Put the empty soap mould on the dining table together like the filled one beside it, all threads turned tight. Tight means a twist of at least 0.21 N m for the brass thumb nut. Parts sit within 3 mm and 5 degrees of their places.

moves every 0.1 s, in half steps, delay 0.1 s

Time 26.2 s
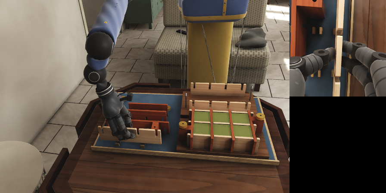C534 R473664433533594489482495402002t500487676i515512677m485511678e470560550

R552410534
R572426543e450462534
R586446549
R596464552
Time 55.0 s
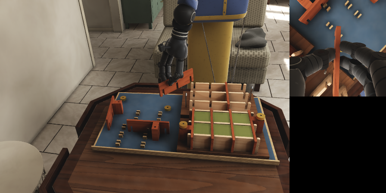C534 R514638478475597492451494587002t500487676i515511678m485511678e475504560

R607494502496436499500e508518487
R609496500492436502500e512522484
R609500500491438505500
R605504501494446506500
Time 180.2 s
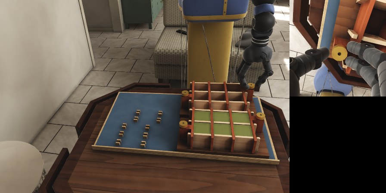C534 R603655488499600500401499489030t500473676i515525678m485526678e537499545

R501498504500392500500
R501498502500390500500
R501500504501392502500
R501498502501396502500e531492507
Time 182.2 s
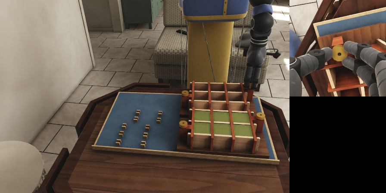C534 R602656488499600500448500414017t500480676i515519677m485519677e542494547

R504496499500606500500
R502498499500606500500t500509497m500493498
R502498499500608500500t500508497i500494498
R502498499498608501500t500507498i500495499m500494498e466548483
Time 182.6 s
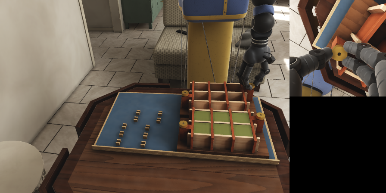C534 R603655488499600500403499476017t500480676i515519677m485519678e532503543

R502500499498608501500m500495498
R500500500498608501500t500506498i500496499e471548486
R500498500500606500500m500496499
R500500500500604500500t500505498i500497499
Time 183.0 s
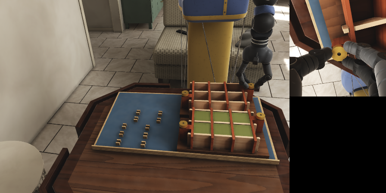C534 R602655487499600500416499554018t500479676i515519678m485519678e524513540

R498500501500602500500m500497499e474546489
R499500503498602501500i500498499
R499500503498600501500
R499500503500600500500e483542493
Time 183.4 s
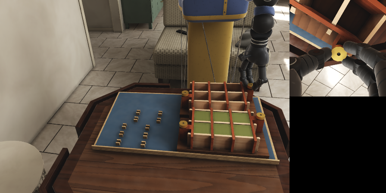C534 R602655487499600500476500597018t500478676i515519677m485519678e518522538

R499500503500602500500t500507497i500497499m500496498
R499500503500604500500t500508497
R499500504500604500500t500509497i500496499m500494498e486542494
R499500504500600500500t500509497i500495499
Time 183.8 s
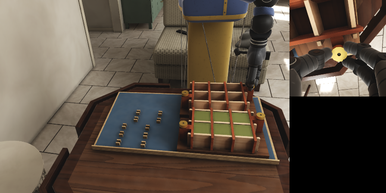C534 R602655487500600500550500586018t500479676i515519677m485519677e514531537

R500500506498598501500t500509497i500494498m500492498
R500500506498598501500e494536495
R502500506500596500500
R502500506500596500500m500493498
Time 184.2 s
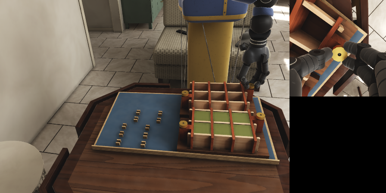C534 R601655487499600500595501531017t500480676i515519677m485519678e510538537

R502500506500598500500e494538495
R502500506500600500500t500507498i500495499
R504500507500598500500e501528497
R504500505500596500500m500493498
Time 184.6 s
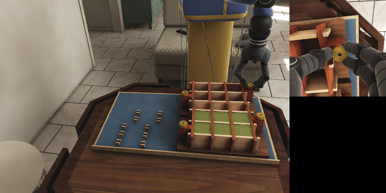C534 R601655488500600500591500459017t500480676i515520677m485520678e508545536

R504500505500594500500t500506498
R504500505500590500500m500494498e503516497
R506500505500582500500t500504499i500496499m500495499e508504498
R503502503501554502500t500502499i500498499m500498499
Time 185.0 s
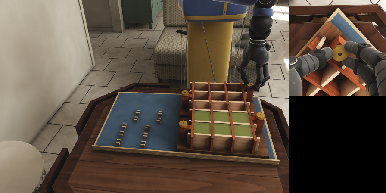C534 R601655488500600500545500411017t500480676i515520678m485520678e508549536

R503500503500522500500t500499500i500501500m500501500
Rt500498500i500502500m500502500
Rt500497500i500503500m500503500
Rt500496500i500504500m500503500
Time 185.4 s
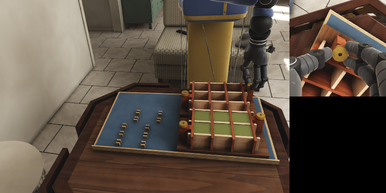C534 R602656488500600500529500404021t500479676i515522678m485522678e508550536

Rm500503500
hold
R503498501501496502500t500498500
R503496501501466502500e511460501
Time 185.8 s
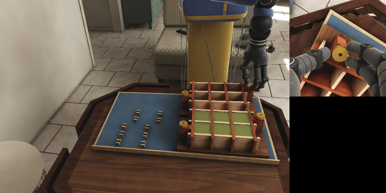C534 R602656488500600500529500404028t500475676i515526678m485525678e508550536

R500496500500430500500e513442502
R500492500500408500500t500499500
R500494500500402500500
R500494500500400500500e509466503
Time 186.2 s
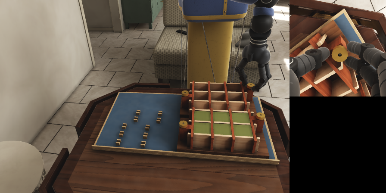C534 R601655488499600500566501425029t500474676i515526678m485526678e510541536

R500496500500400500500
R502496499500400500500
R502496499501402502500
R502498499501398502500e518468503
